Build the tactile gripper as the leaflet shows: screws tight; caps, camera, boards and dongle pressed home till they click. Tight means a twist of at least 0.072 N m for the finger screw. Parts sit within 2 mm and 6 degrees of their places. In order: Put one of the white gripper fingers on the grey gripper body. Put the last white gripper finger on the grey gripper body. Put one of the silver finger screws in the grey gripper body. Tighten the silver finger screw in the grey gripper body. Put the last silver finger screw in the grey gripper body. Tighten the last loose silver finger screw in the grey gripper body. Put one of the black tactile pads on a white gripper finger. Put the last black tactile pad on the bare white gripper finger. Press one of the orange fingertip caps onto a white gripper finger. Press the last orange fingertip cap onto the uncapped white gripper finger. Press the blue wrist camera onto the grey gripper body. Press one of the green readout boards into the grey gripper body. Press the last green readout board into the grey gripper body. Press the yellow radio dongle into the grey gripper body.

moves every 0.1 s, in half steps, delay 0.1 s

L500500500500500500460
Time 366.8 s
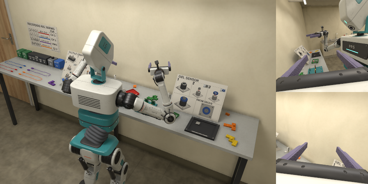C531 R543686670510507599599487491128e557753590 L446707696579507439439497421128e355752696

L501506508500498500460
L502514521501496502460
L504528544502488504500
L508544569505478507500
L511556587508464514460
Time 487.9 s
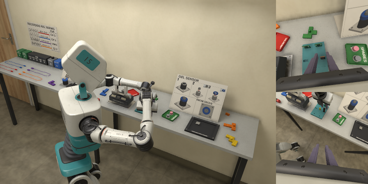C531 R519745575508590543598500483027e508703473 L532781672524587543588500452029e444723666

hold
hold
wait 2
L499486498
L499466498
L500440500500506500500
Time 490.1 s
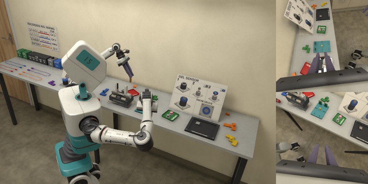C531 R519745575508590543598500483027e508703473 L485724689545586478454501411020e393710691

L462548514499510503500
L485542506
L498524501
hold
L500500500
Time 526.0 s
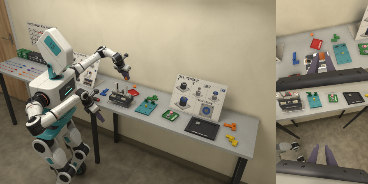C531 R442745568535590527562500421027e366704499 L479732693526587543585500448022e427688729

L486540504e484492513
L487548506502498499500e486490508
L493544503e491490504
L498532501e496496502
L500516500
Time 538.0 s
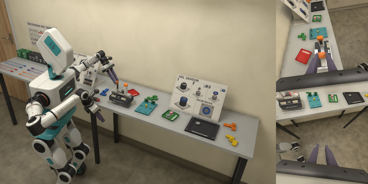C531 R442745568535590527562500421027e366704499 L456747703549583474453500412029e377735760

L499496498500500500500
hold
hold
L501502502
L501500502
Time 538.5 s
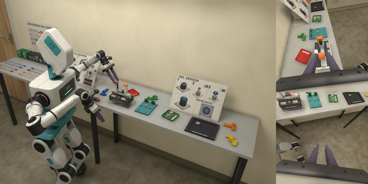C531 R442745568535590527562500421027e366704499 L456746703550583474453500412039e377735760

L498490501
L494476502500500500515e513498499
L492462508e517494499
L493454514499502498500e515490500
L503456523498504496500e509492501
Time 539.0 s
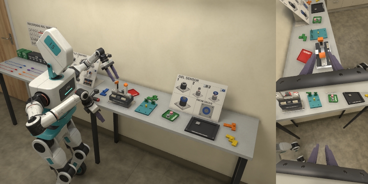C531 R442745568535590527562500421027e366704499 L455739705550582473452500412054e380734760

L517464530495506493500e504500498
L528472536494508492500e497504499
L532482539497508493500e500504500
L528488534498504494500
L521494524
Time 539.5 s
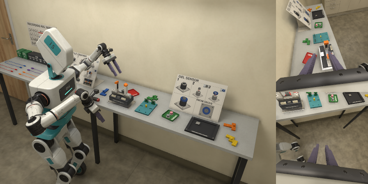C531 R442745568535590527562500421027e366704499 L462732714553578467447500415054e381734760

L510496513
hold
L500500500
hold
hold
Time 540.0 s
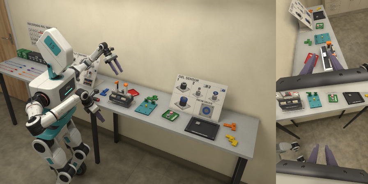C531 R442745568535590527562500421027e366704499 L463731715553578467447500415054e381734760

B495500496
B485500489
B474500481
B464501475
L497500499 B456501468
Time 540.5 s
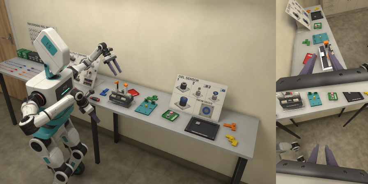C531 R429745565536590525558500418027e350704501 L458732712551578464443500418054e378734761

L500500500 B448502463
R497500499 B442502458
L498498501 B437503454
L498500501500502500500 B434503452
L500500500 B433503451
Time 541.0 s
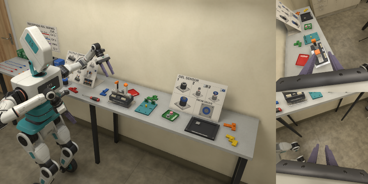C531 R387745563540590519544500410027e299704513 L439732703545578456430500429054e368733765

B433503451
B435503453
B438503456
B444502459
B451502463
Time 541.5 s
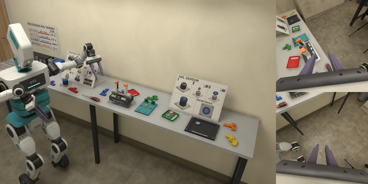C531 R343745569542590512527500404027e247704534 L418731698536578449419500442054e359733770

B458501469
R502500499 B467501476
B477500483
R504502498 L501502502500498500500 B488500491
R504502498 B496500499
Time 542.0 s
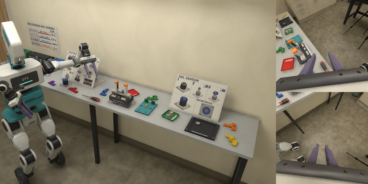C531 R322745574543590508519500402027e224704547 L408731696532578446414500448054e355733774

L502502499500500500500 B500500508
B501500518
B500500527
R501500502 L501500502 B499500536
B499500545
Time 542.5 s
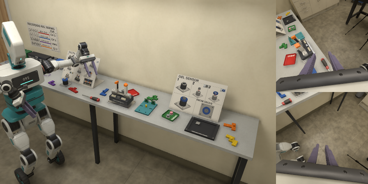C531 R331745579542590512527500404027e234704545 L406732708537578449419500442054e347734781

R503500501 L499500503 B500500553
B500500560
B500500566
B500500571
R499500503 L499500503 B500500575
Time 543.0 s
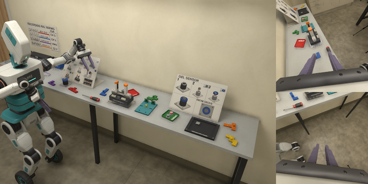C531 R351745598538590521549500413027e266704542 L395732741547578459434500425054e320734798

B500500578
B500500580
B500500581
B500500580
B500500578
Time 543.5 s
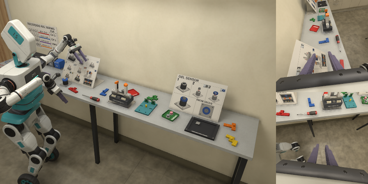C531 R370745629530590532573500431027e306704550 L369732778557578475460500408054e281734810

B500500575
B500500571
B500500565
L502500499 B500500559
B500500552
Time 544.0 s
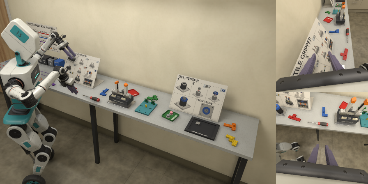C531 R379745659521590538588500452027e337704566 L339732803562578491485500401054e246734811

B500500544
R501500497 B500500535
L502500499 B500500526
B500500517
R499500498 L504500498 B500500508
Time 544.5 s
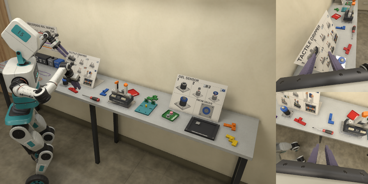C531 R380745673516590541593500463027e350704576 L323732811563578498497500400054e230734808

hold
hold
hold
hold
L487502506
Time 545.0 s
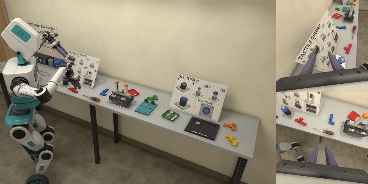C531 R380745673516590541593500464027e350704576 L323732811563578499497500400054e229733808

L469504513
L446510527499502498500
L432516540498504496500e461534471
L434526548500504496500e450526465
L446530551500504496500e458522468
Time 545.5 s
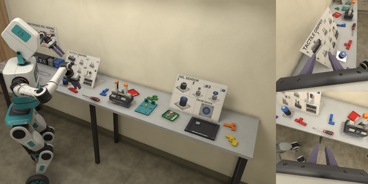C531 R380745673516590541593500464027e350704576 L309735820565576497495500400054e221741802

L463534551499506494500
L476538550499506494500
L486542548501506493500
L494542548501506491500
L504548550500506489500e504516494
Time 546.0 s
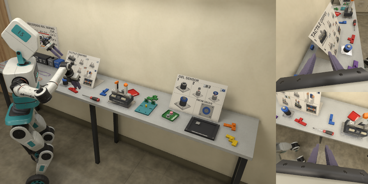C531 R380745673516590541593500464027e350704576 L303746833570571492489500401054e216746797

L513552551500506489500e511514500
L520554548499506492500e513510505
L528554545499506492500
L540558544500506489500
L551562543500506489500
